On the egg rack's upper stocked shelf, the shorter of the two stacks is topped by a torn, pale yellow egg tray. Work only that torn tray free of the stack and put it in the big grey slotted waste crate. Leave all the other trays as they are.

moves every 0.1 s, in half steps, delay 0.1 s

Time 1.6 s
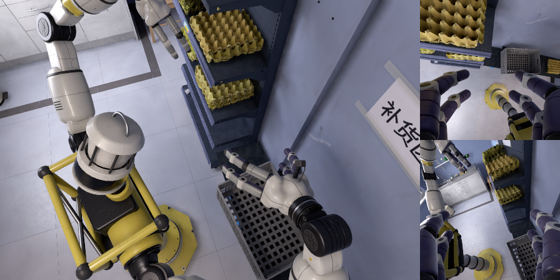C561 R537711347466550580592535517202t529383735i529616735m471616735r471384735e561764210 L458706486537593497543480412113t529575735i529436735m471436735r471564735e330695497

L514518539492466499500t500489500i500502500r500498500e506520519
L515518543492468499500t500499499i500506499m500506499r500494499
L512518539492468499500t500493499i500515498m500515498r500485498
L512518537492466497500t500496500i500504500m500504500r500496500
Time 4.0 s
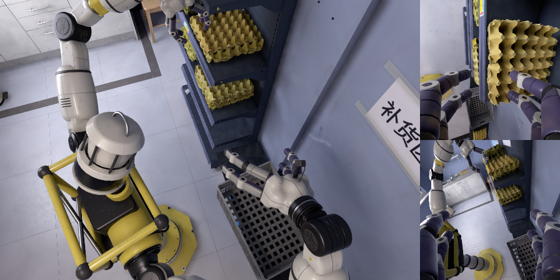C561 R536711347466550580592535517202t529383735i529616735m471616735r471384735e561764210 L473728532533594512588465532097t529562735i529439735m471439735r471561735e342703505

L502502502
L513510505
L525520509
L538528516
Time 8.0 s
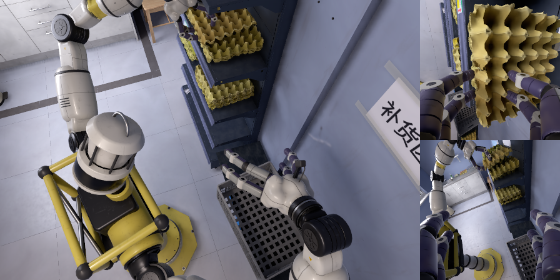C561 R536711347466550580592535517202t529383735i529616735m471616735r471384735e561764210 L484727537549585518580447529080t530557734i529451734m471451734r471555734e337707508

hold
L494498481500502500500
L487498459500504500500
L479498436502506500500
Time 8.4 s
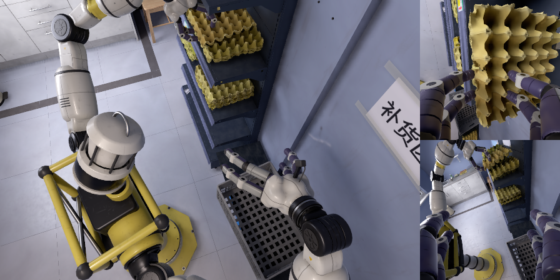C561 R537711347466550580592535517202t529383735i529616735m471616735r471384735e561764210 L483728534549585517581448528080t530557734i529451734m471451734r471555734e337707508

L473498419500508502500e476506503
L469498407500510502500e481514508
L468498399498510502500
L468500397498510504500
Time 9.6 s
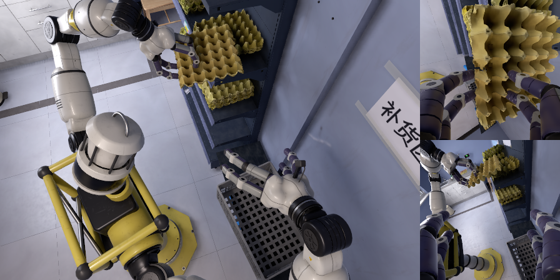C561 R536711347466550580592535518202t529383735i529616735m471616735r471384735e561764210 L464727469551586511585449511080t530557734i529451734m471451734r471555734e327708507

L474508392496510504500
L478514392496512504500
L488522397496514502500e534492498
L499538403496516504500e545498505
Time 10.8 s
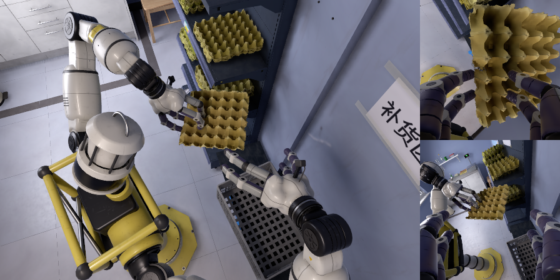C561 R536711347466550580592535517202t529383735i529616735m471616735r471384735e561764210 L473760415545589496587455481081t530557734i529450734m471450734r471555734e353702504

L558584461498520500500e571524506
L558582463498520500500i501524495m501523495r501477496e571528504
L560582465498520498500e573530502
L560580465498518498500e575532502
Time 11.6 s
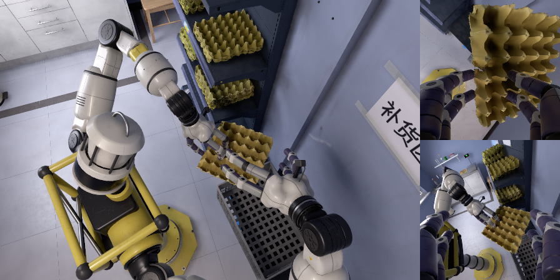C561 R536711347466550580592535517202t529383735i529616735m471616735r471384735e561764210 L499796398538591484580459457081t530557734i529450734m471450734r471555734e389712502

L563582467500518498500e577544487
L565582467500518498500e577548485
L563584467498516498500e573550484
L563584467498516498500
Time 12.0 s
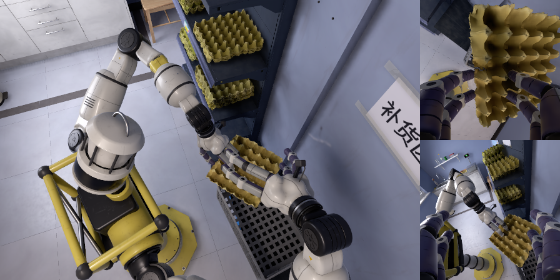C561 R537711347466550580592535517202t529383735i529616735m471616735r471384735e561764210 L512815390533592479574461445081t530557734i529450734m471450734r471555734e407721498

L564584465500518498500
L564584465500516496500
L563584467500516496500
L563584467500516498500e563560469
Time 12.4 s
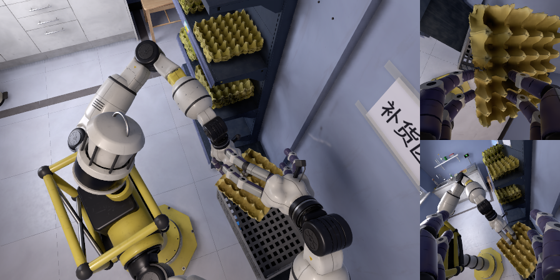C561 R537711347466550580592535517202t529383735i529616735m471616735r471384735e561764210 L526833382528593475566462435081t530557734i529450734m471450734r471555734e424734493

L565584467500516498500e562562465
L564584465500516496500e558566465
L564586465500514496500e556566461
L565584467500514496500e555566456
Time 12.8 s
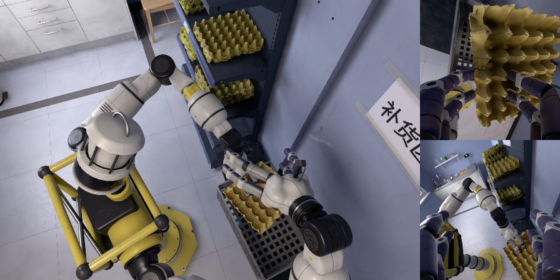C561 R536711347466550580592535517202t529383735i529616735m471616735r471384735e561764210 L539851375522593472558464427081t530557734i529450734m471450734r471555734e439748484

L565584467500516496500e551568454
L567586466500516496500
L565584467500514496500
L563580467502512496500
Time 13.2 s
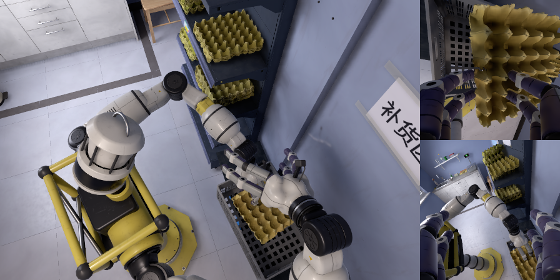C561 R537711347466550580592535517202t529383735i529616735m471616735r471384735e561764210 L553870367516594469548465420081t530557734i529450734m471450734r471555734e452764473

L557576469502512496500
L547562475502510496500
L534546482501506494500
L519520492
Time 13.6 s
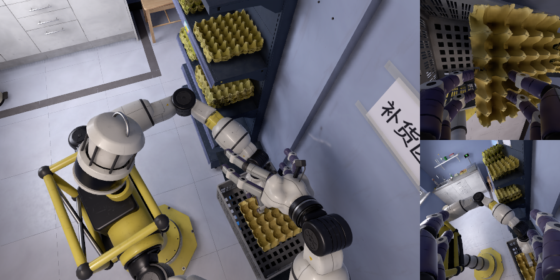C561 R537711347466550580592535517202t529383735i529616735m471616735r471384735e561764210 L563884361511594467540466415081t530557734i529450734m471450734r471555734e461780459

L508506497
hold
hold
hold
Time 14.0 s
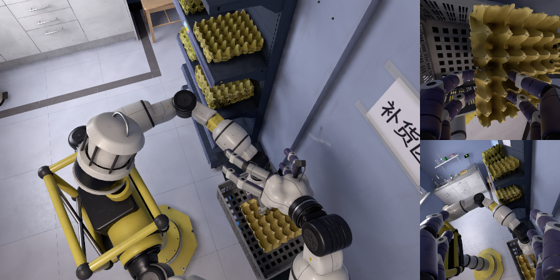C561 R537711347466550580592535517202t529383735i529616735m471616735r471384735e561764210 L565886360514594468539465415081t530557734i529450734m471450734r471555734e462781457

hold
L500518502
L500538502
L502564500498500500500
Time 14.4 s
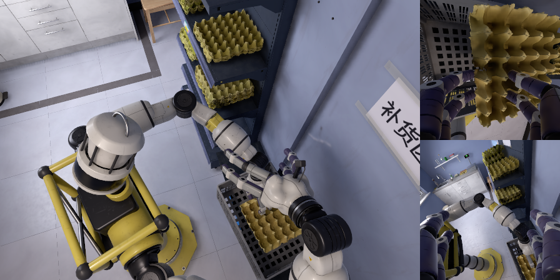C561 R536711347466550580592535517202t529383735i529616735m471616735r471384735e561764210 L565888360514594468539465415081t530557734i529450734m471450734r471555734e462782457

L502580500
L500594498
L500600500e506554481
L500602502
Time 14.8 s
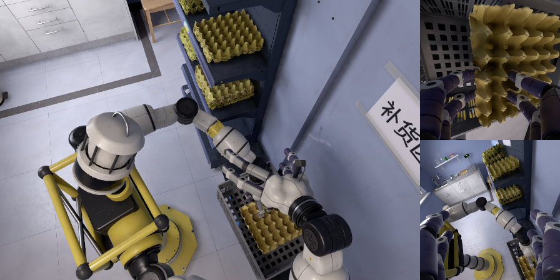C561 R536711347466550580592535517202t529383735i529616735m471616735r471384735e561764210 L565907360513594467539465415081t530557734i529450734m471450734r471555734e462793455

L502602500500500498500
L500602500
L502602502502498498500i501524495m501523495r501477496
L502602502i501524495m501523495r501477496
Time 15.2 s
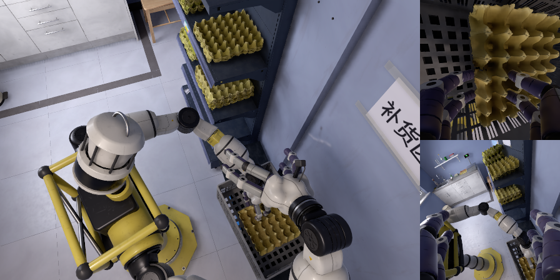C561 R537711347466550580592535517202t529383735i529616735m471616735r471384735e561764210 L565929360512594467539465415081t530557734i529450734m471450734r471555734e463807449

L500598500i501524495m501523495r501477496
L500582500i501524495m501523495r501477496
L502562500i501524495m501523495r501477496
L502546502i501524495m501523495r501477496
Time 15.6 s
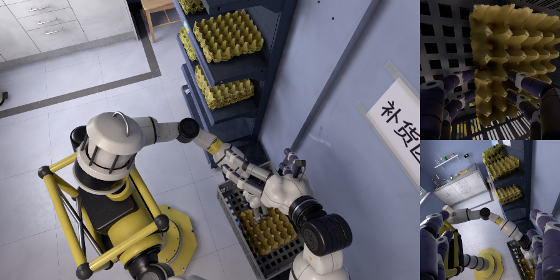C561 R537711347466550580592535517202t529383735i529616735m471616735r471384735e561764210 L565949360512594467539465415081t530557734i529450734m471450734r471555734e461821441

L502538502i501524495m501523495r501477496
L502530500i501524495m501523495r501477496
L500524498i501524495m501523495r501477496
L500514498i501524495m501523495r501477496
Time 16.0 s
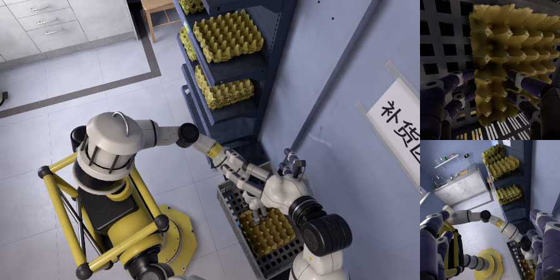C561 R537711347466550580592535517202t529383735i529616735m471616735r471384735e561764210 L566957360513594467539465415081t530557734i529450734m471450734r471555734e460827437

Li501523495m501523495r501477496
Li501523495m501522495r501478496
Li501523495m501522495r501477496
L498502502500500502500t500487498i501517497m501517497r501483498
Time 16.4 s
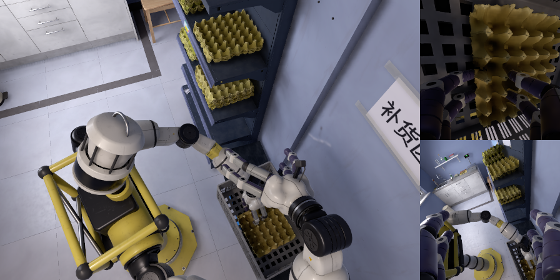C561 R537711347466550580592535517202t529383735i529616735m471616735r471384735e561764210 L566958360514594468539465415081t530557734i529451734m471450734r471555734e460828437

Lt500496499i500506499m500506499r500494499
Lt500501500i500499500m500499500r500501500
Lt500503500i500497500m500497500r500503500
Lt500504500i500495500m500495500r500504500
Lt499504500i500489500m500489500r500504500
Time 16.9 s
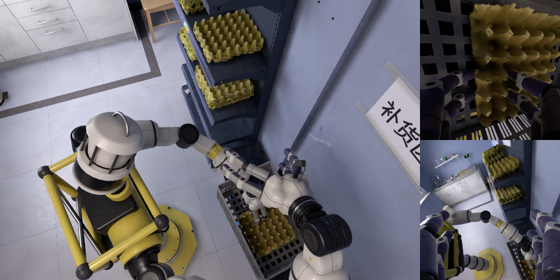C561 R536711347466550580592535517202t529383735i529616735m471616735r471384735e561764210 L566958360513594468540466415085t530560734i529449734m471449734r471558734e460828436

Lt499503500i500487501m500488500r500504500
L500504502t500499500i500486501m500488500r500501500
L500506502498500500500i500488501m500490500
Lt500497500i500489501m500492501
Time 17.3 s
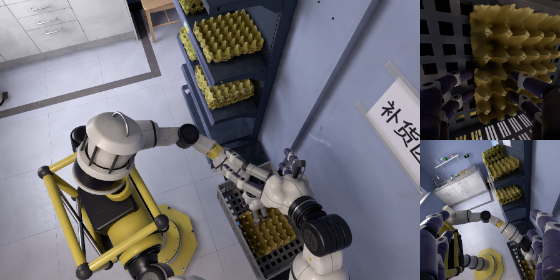C561 R536711347466550580592535517202t529383735i529616735m471616735r471384735e561764210 L566957360513594469540466415095t529563734i529443734m471441734r471562734e461828436

Li500489501m500493501
Li500489501
Li500490502m500494502
L496506504t500506500i500483501m500488501r500506500
L497494506t500518500i500469500m500474500r500517500
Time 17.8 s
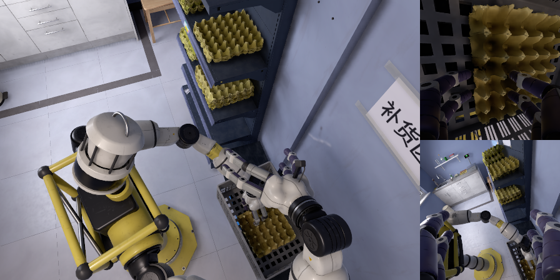C561 R536711347466550580592535517202t529383735i529616735m471616735r471384735e561764210 L566957360513594469540466415095t529561734i529439734m471438734r471561734e461827436

L497476508t500529500i500454497m500458497r500528500
L495452511t500522500i500457496m500462496r500523500
L495430511t500512500i500478497m500488499
L495412513i500508502m500508502e503438546
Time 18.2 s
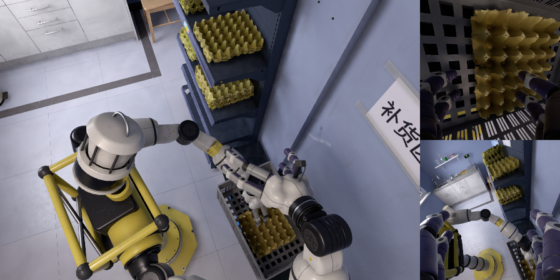C561 R537711347466550580592535517202t529383735i529616735m471616735r471384735e561765210 L565951361514594469540466415166t529588735i529396733m471399733r471587735e461823441

L495402513i500518503m500513502e505430542
L496398517i500516502m500509501
L496398515i500508501
L496400515
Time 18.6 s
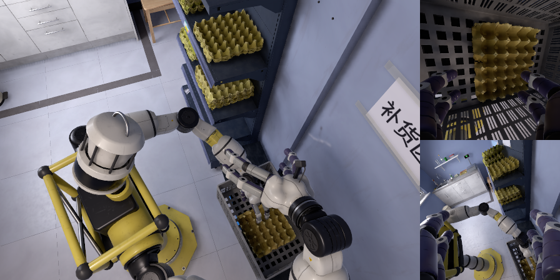C561 R537711347466550580592535517202t529383735i529616735m471616735r471384735e561764210 L564931364515594468540465415159t529591735i529406734m471407734r471590735e461807452

L495400513
L496396515
L496400515
L498404514
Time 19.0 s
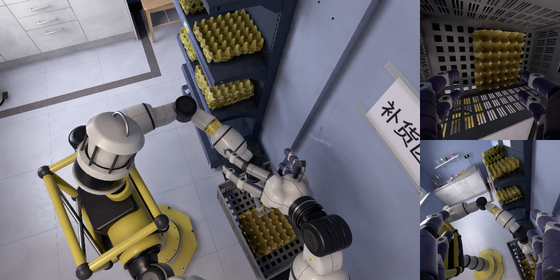C561 R536711347466549580592535518202t529383735i529616735m471616735r471384735e561764210 L563909367515594468539465415156t529591735i529409735m471409734r471590735e460794460

L495414511
L495432509
L499456506
L500478502
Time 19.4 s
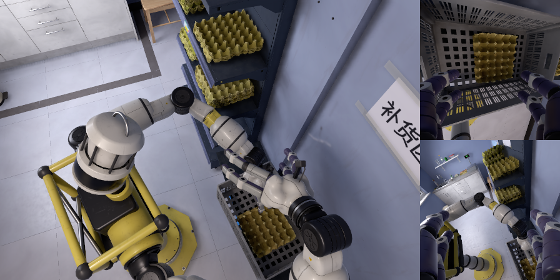C561 R536711347466550580592535518202t529383735i529616735m471616735r471384735e561764210 L562891370514594468540465415156t529591735i529409735m471409734r471590735e458783465

L500494500
hold
hold
hold
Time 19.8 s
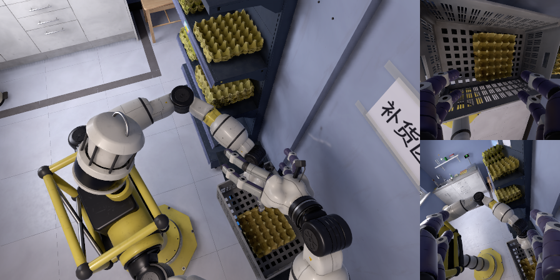C561 R536711347466550580592535517202t529383735i529616735m471616735r471384735e561764210 L562888370513594468540465415156t529591735i529409735m471409734r471590735e458782465

hold
hold
hold
hold
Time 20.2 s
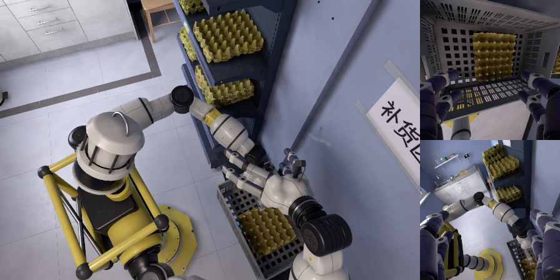C561 R536711347466550580592535517202t529383735i529616735m471616735r471384735e561764210 L562888370513594468540465415156t529591735i529409735m471409734r471590735e458782465

hold
hold
hold
hold
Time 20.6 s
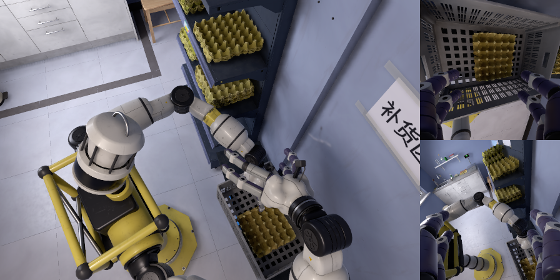C561 R536711347466550580592535517202t529383735i529616735m471616735r471384735e561764210 L562888370513594468540465415156t529591735i529409735m471409734r471590735e458782465

done
